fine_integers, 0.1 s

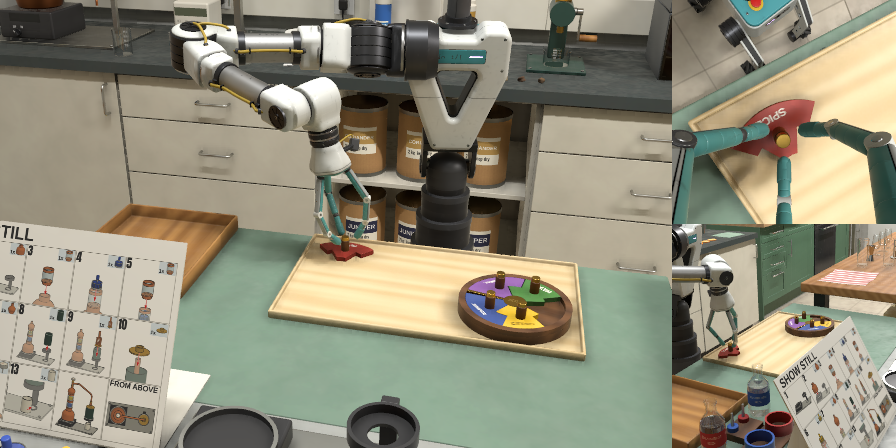R 359 -240 814, 2 20 -98, 92 37 10, 36, tips 0 -25 200, 21 12 200, -21 12 200. Camera 1766 -174 1516, -90 -5 -43, -6 100 1
35863,-24010,81439,-16847,-25237,-2795,3554,0,-2460,19965,2079,1185,19996,-2069,1211,19955

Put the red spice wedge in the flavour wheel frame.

35796,-23996,80397,-16857,-25240,-2824,3573,0,-2464,19962,2066,1186,19999,-2069,1223,19951
